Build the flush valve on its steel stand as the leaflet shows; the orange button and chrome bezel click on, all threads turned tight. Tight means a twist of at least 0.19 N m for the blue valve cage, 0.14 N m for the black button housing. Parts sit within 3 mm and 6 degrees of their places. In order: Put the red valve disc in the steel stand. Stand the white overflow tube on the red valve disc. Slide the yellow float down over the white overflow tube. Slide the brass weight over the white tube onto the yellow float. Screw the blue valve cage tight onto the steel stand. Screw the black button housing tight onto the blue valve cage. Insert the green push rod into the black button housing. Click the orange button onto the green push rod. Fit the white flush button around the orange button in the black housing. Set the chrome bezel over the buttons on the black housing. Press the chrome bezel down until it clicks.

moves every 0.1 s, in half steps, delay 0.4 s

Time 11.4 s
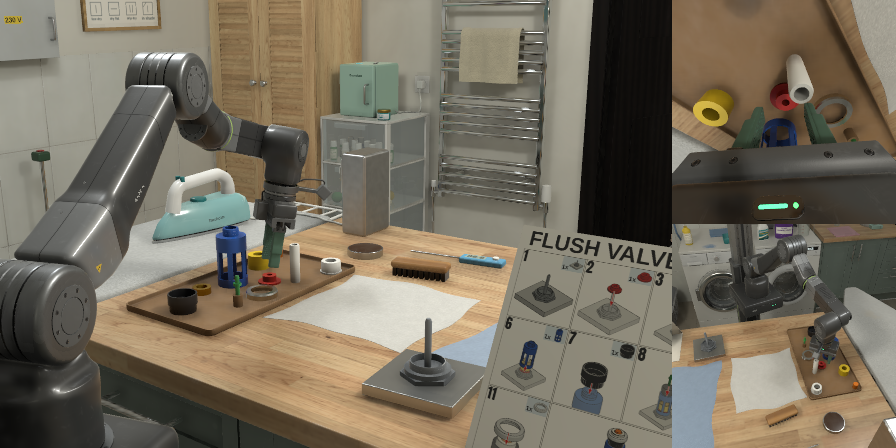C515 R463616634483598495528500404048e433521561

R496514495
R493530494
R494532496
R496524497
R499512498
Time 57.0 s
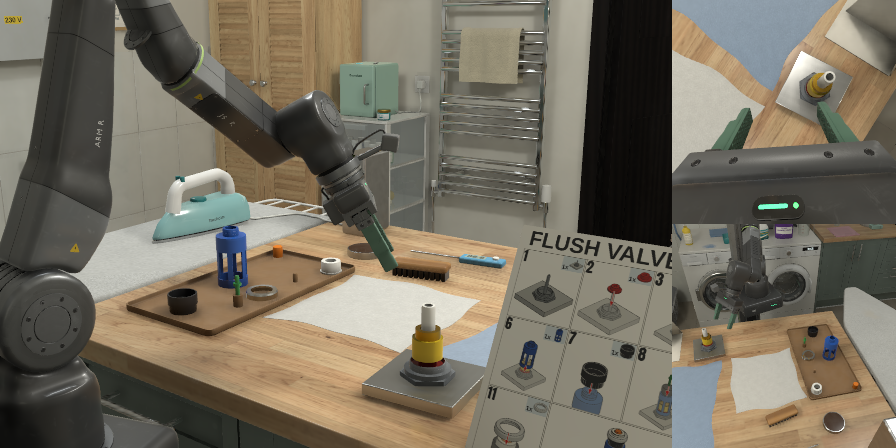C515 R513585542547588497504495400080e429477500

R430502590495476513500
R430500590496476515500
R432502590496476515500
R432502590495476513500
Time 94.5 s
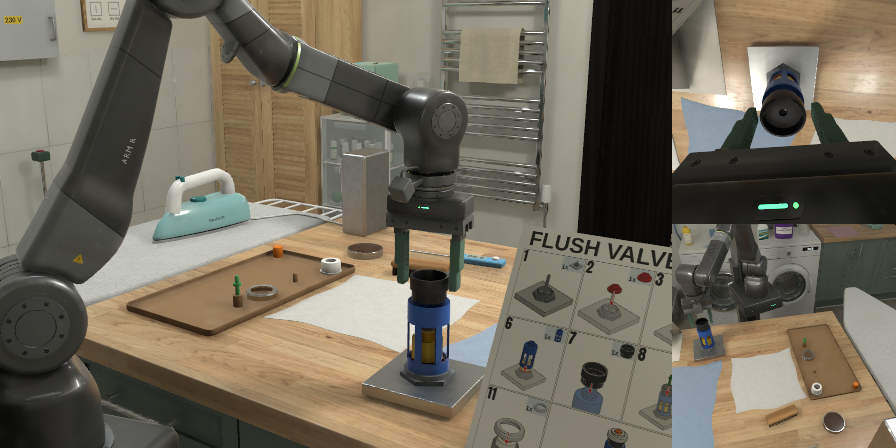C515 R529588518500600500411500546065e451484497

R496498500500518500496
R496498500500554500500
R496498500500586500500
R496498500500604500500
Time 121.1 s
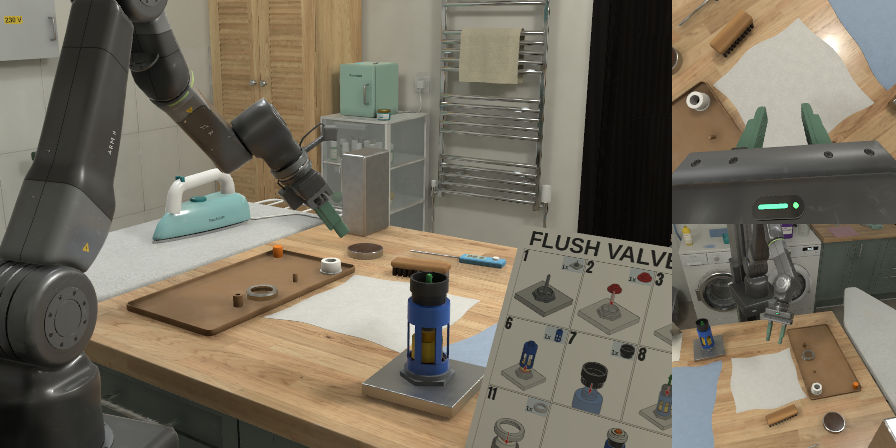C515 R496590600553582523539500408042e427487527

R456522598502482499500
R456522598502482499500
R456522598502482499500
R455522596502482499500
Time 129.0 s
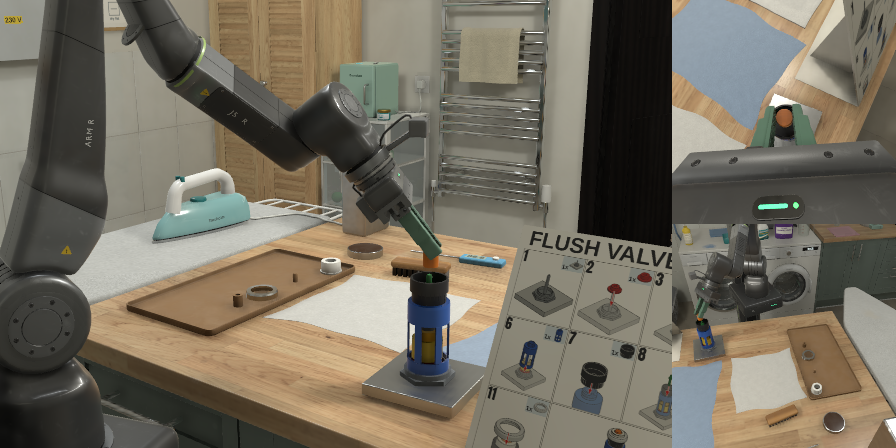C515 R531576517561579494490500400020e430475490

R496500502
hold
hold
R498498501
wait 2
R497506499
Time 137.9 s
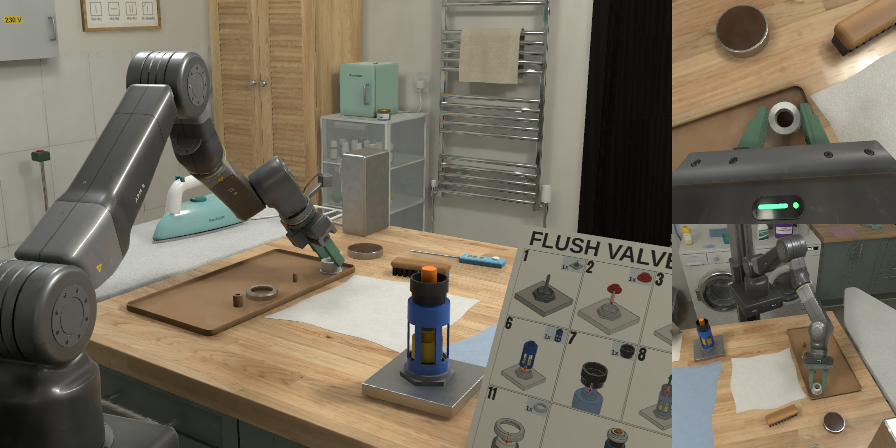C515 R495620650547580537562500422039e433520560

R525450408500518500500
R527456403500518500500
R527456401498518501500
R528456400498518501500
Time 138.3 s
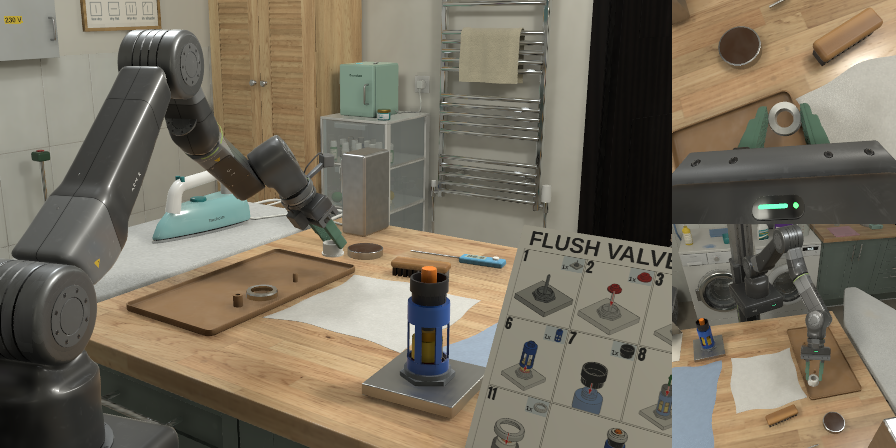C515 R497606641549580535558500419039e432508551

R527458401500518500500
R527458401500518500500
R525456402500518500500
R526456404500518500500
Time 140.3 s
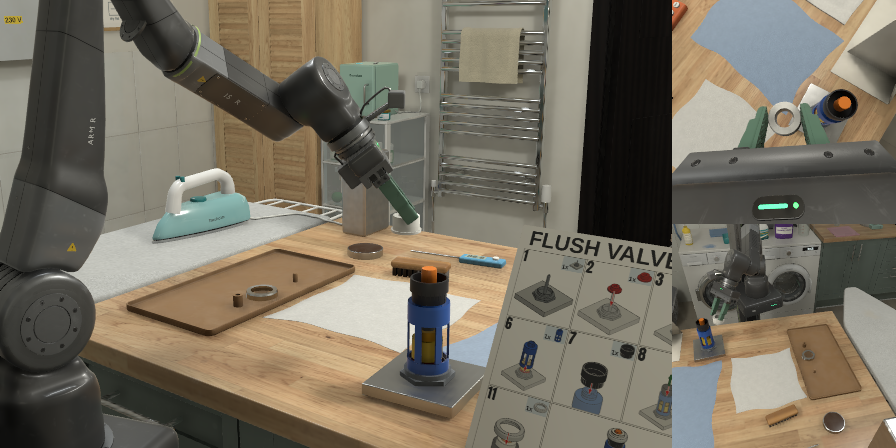C515 R526569536560580500499500400039e426475492

R503520479497504499500
R500514491
hold
hold
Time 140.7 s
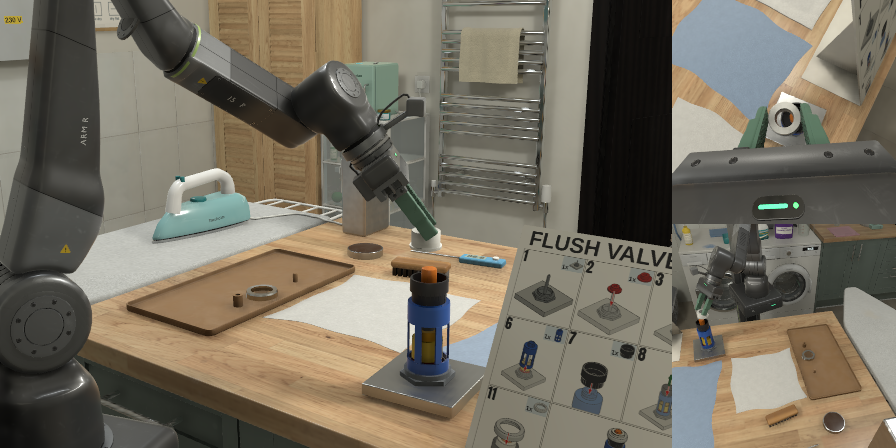C515 R531571519559580496491501400039e427474489

hold
hold
hold
R496498502
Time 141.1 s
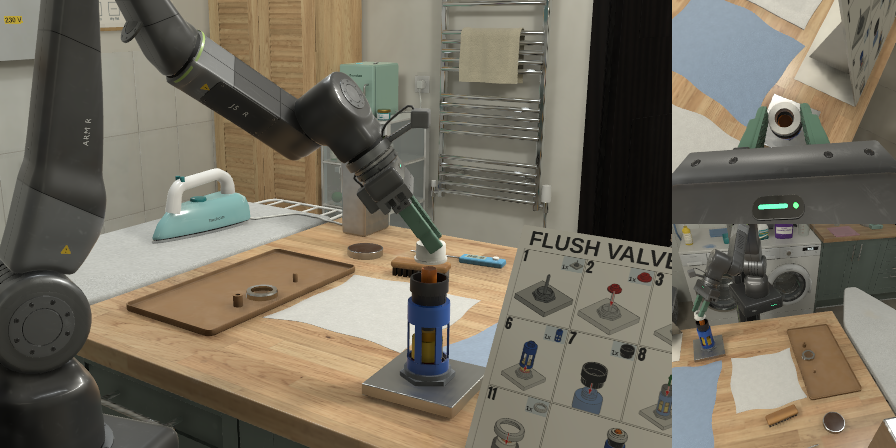C515 R531573517559580494490500400039e428475489

hold
hold
R498500501
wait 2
R497508499
R496516500
R497522499
R497524499
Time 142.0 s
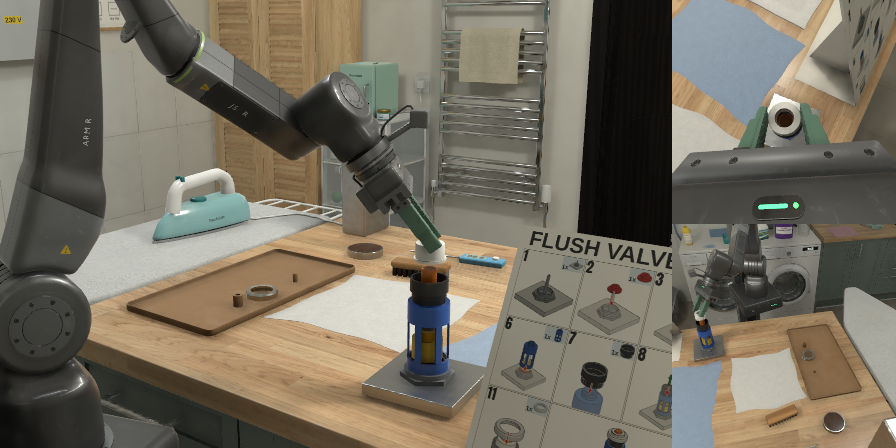C515 R531573518559580494490500400039e428475489

R497524499
R497524499
R498522501
R498520501
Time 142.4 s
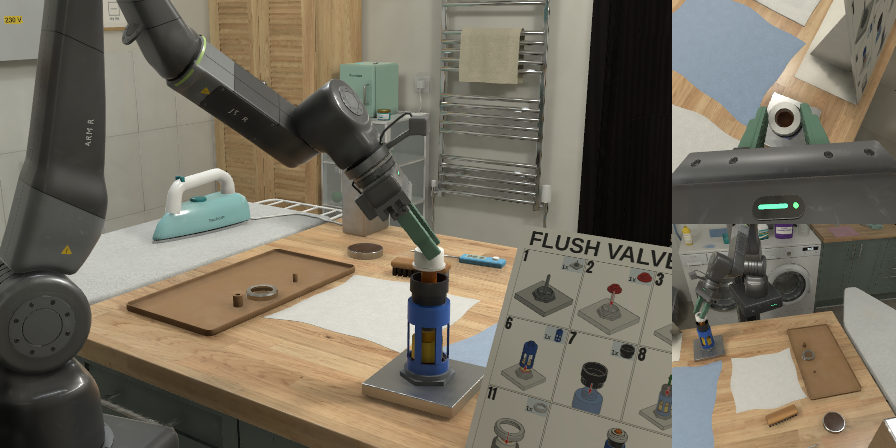C515 R531577518559580494490500400039e431475491

R498512501
hold
hold
R497498499502500499540
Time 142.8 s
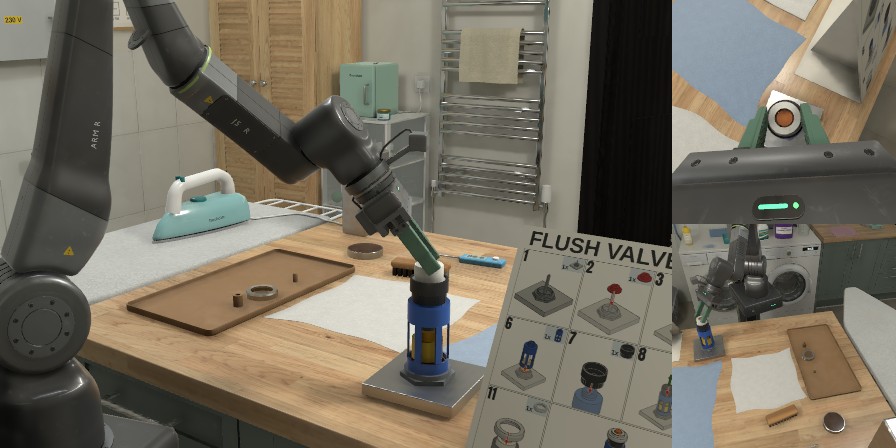C515 R531582518559580494490499400039e433476492

R497498499502500499540
R497498499500500500540
R498498501500500500540
R498498501500500500529
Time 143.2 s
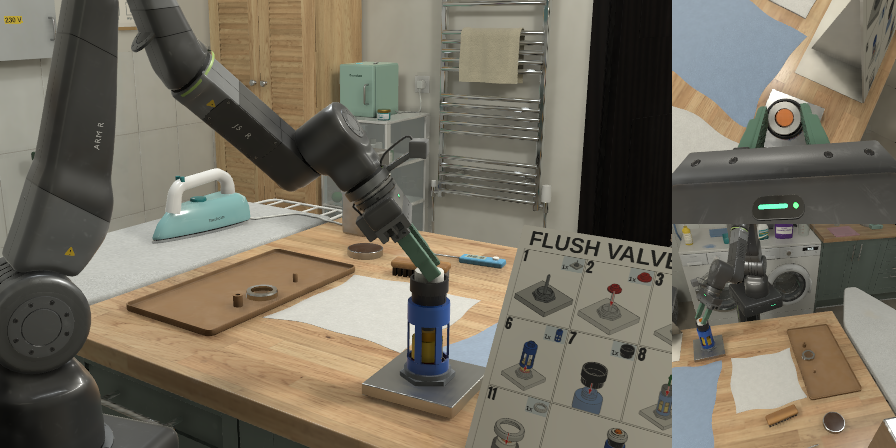C515 R531583518560580494490500400039e434476492

hold
R497494499
R496472502
R493450508500498500500
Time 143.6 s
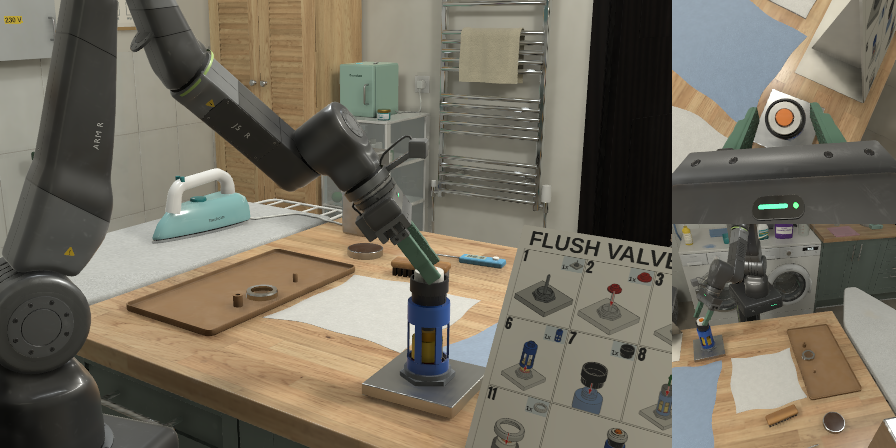C515 R531583518560580494490500400079e434476492

R471454533500494500500
R452476562500490500500
R438504580499488503500
R435526583499488503500
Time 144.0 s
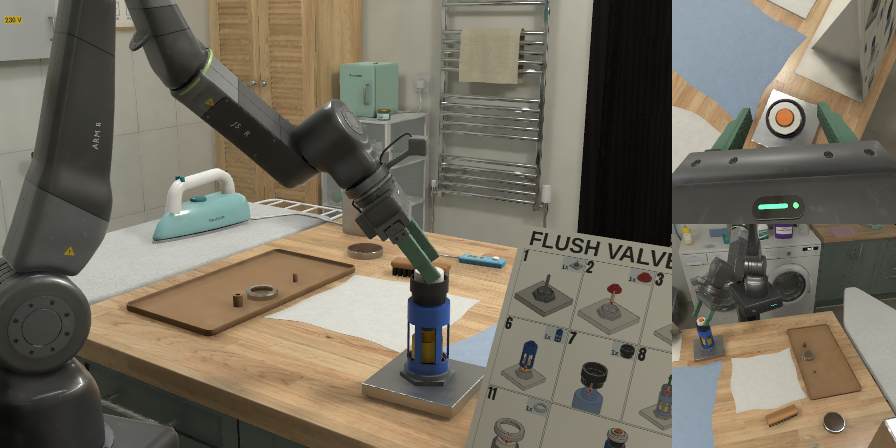C515 R531579518560580494490500400081e430475491

R436536585501486502500
R436536585501486502500
R434536584501486502500
R434536584501486502500
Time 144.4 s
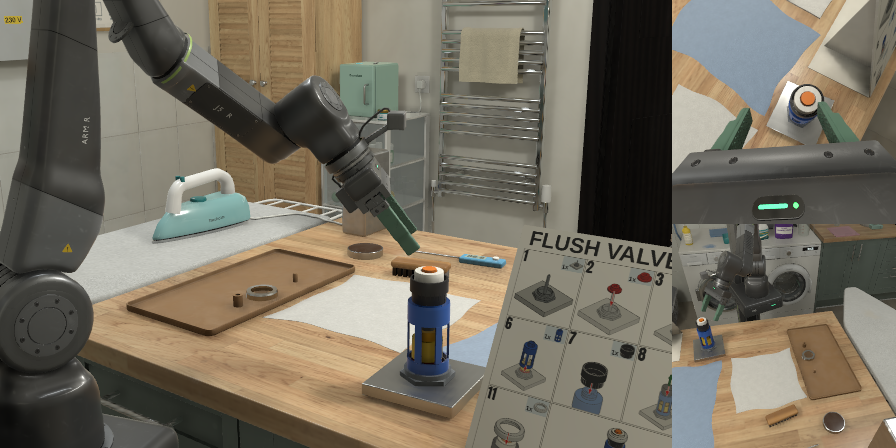C515 R521576531559581498497499400081e425475493

R436536585501486502500
R436536585501488502500
R435536583501488502500
R435536583501486502500
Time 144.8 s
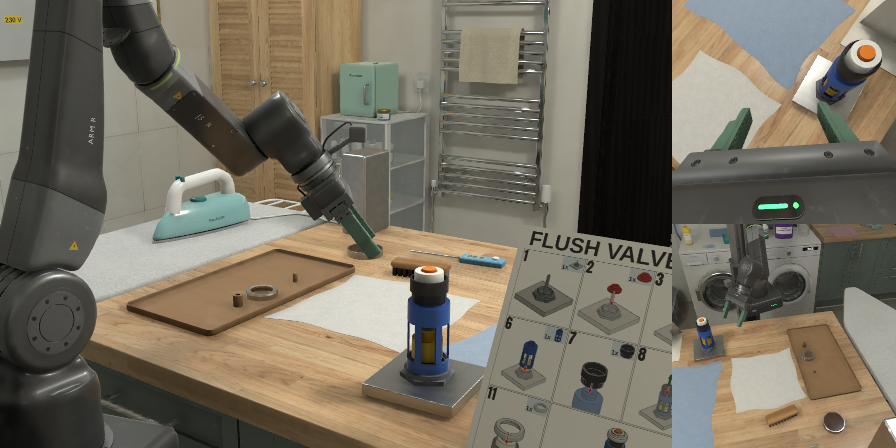C515 R507584549558581504507499400081e425476501

R435536583501486502500
R435534583501486502500
R435534583501486502500
R435536583501486502500
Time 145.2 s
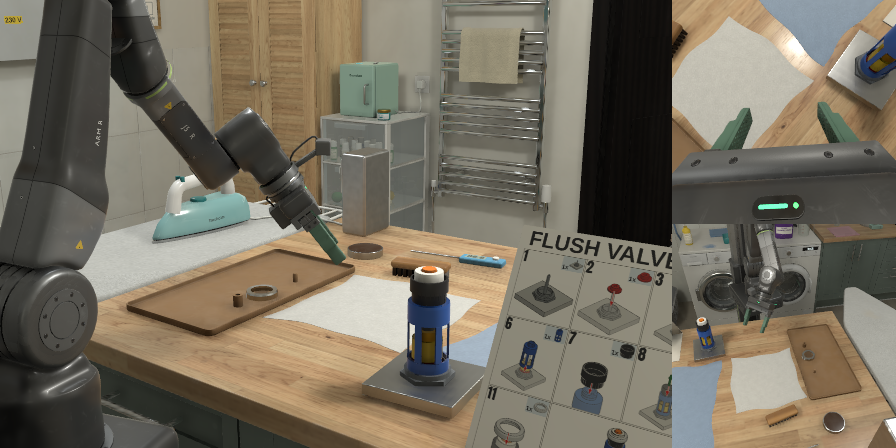C515 R494592568557582509516499401081e424480512

R435536583501486502500
R435534583501486502500
R436534581501486502500
R439534577501488502500
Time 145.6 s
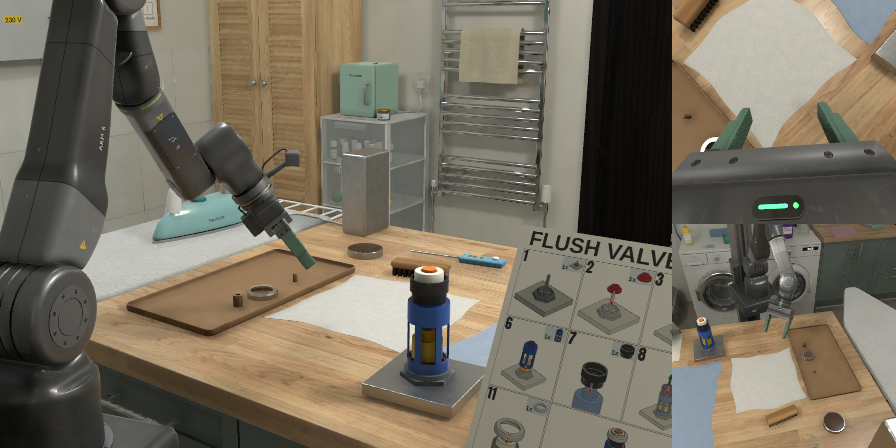C515 R480600586555582514526499403081e421485524

R448536564500490500500
R459536550500492500500
R476534529501494502500
R489528514
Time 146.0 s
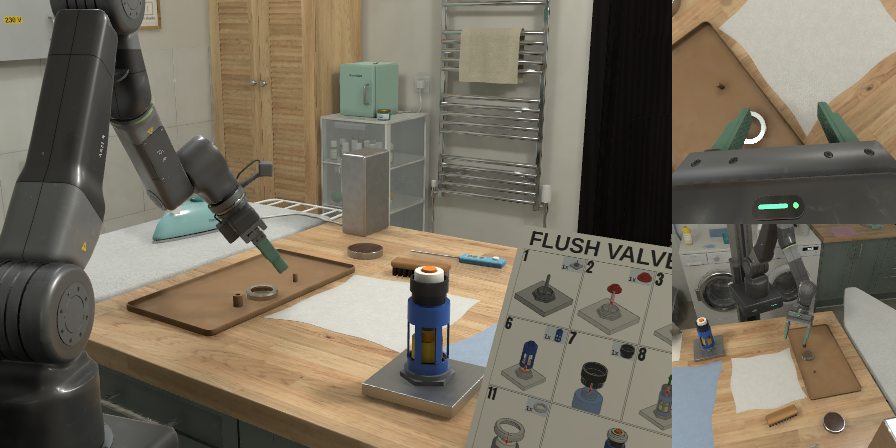C515 R466607604553583520536499407081e416492537

R496516502
hold
hold
hold
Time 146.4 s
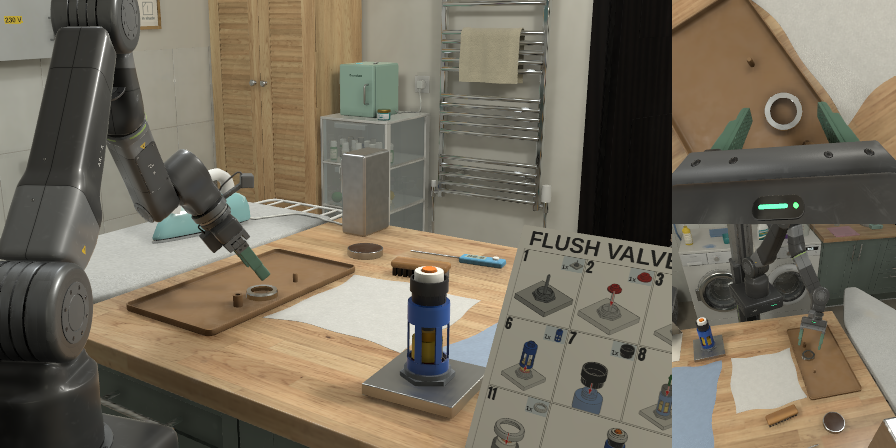C515 R459615613552583522540499408081e414497544

hold
hold
R503498496
hold
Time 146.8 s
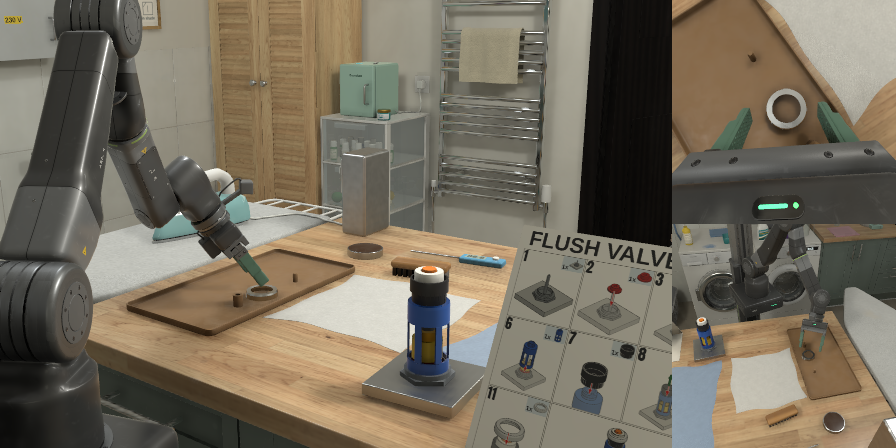C515 R459616614551583522540500408081e414498545

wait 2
R512516503
R523532507
R519538507
R507530501
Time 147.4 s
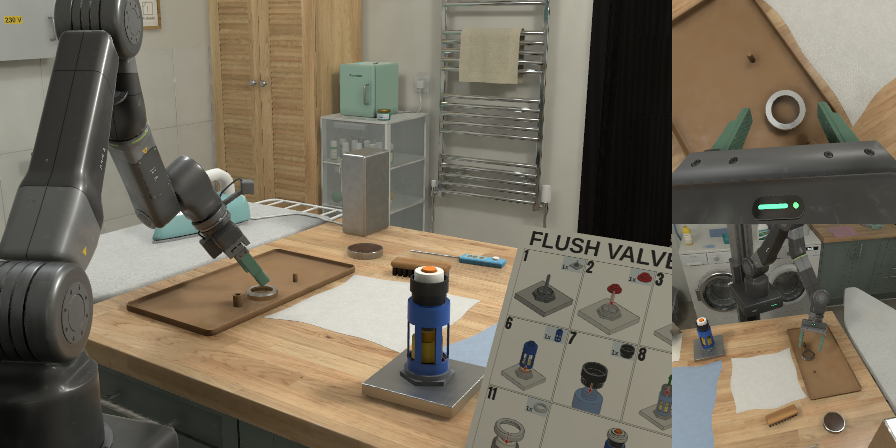C515 R459616614551583522540500408081e414498545

R499516498
hold
hold
hold
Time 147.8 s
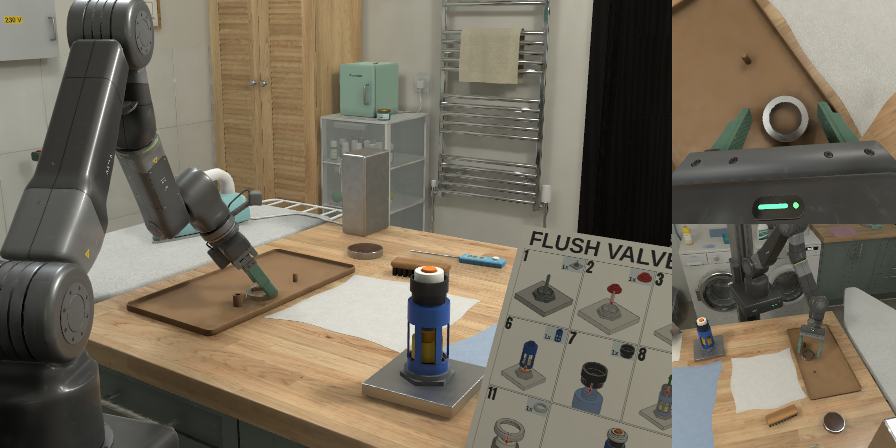C515 R462624615551583522540500408081e417502549

R501498497500500500477
hold
hold
hold
R499498498502500499497
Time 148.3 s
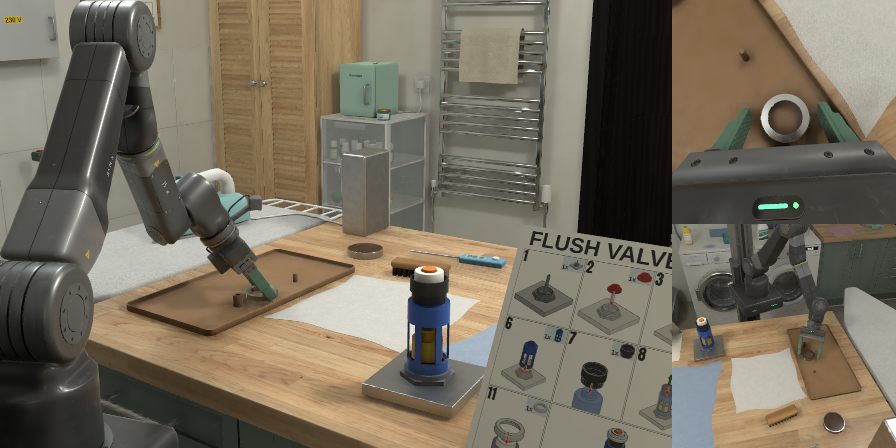C515 R462624615551583522540500408081e417503550

hold
R501484497
R503456496
R513434481500502500500
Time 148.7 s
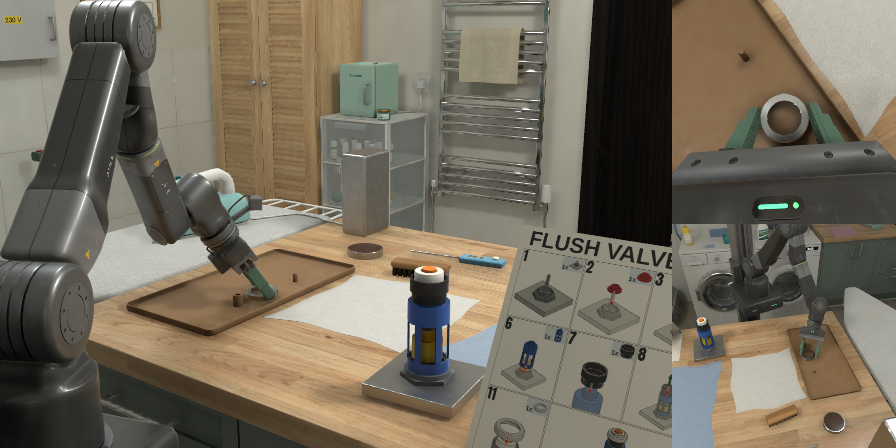C515 R462624615552583523540500408060e417503550

R529422458500506500500
R543426436500510500500
R555438423500514500500
R558448417500514500500
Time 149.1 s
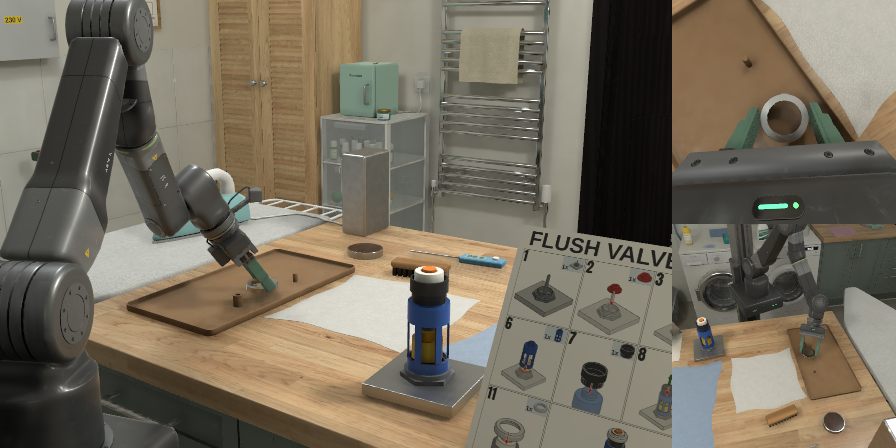C515 R463617614552582523540500408060e416498545

R560448416500514500500
R558448415499514498500
R558448415499514498500
R558448416498514501500
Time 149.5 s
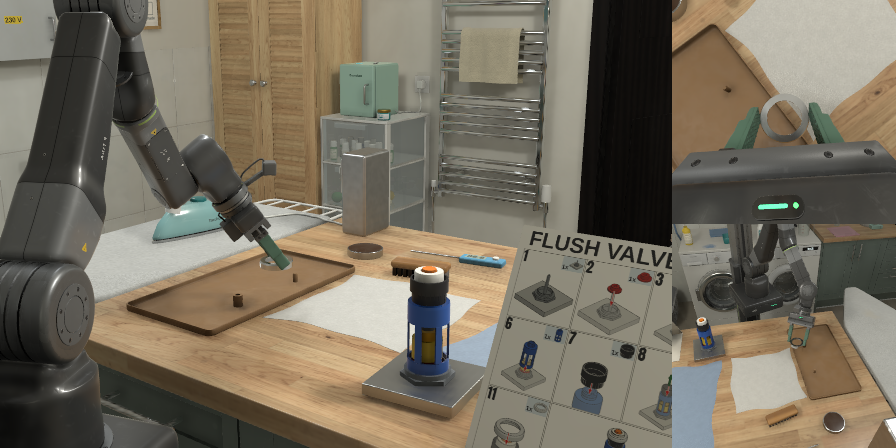C515 R474603599553583518532501405060e419488530

R559448415500514500500
R558448416499514498500
R558448416499514498500
R558450416500514500500
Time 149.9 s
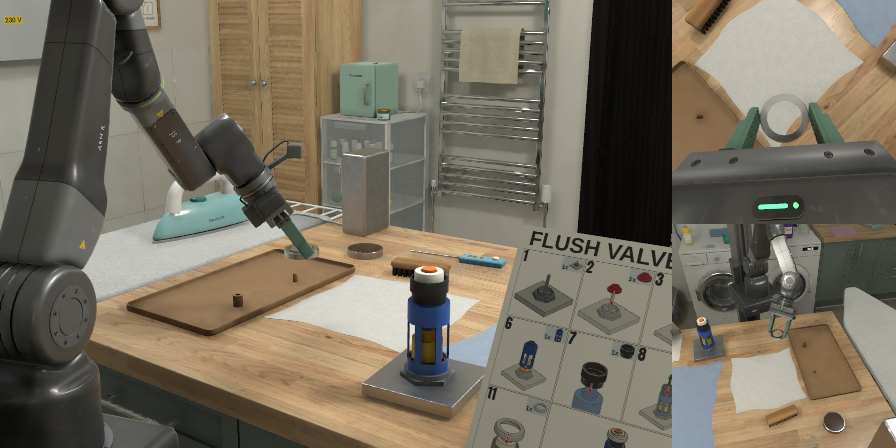C515 R486592581555583513522500403060e422481516

R559456415500514500500
R561462414499514498500
R562468411499514498500
R563474408499514498500
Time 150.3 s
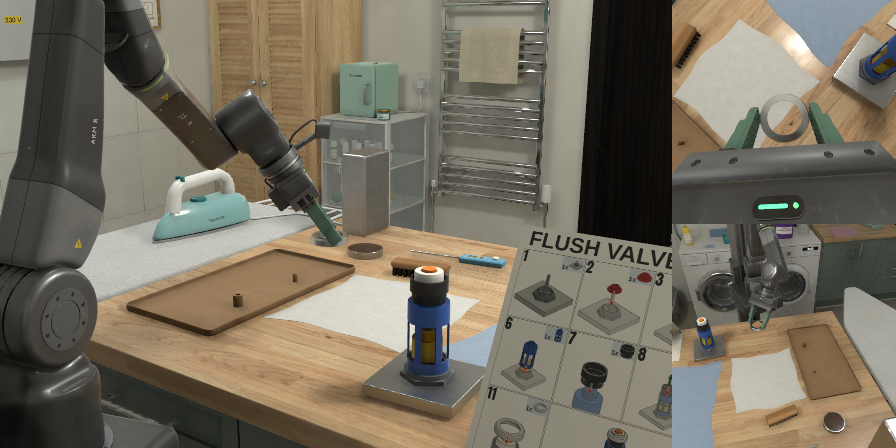C515 R499582563556583507512501401060e422476503

R563480408500514500500
R563488408498512501500
R563494408497512499500
R557502418499510498500
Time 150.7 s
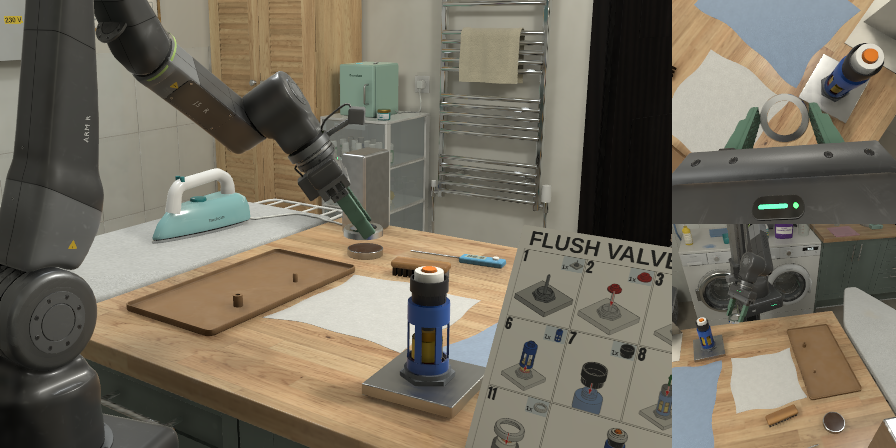C515 R512575544556583502502501400060e423474494

R549506431499508498500
R535514448499508498500
R520520468
R507518486500502500500
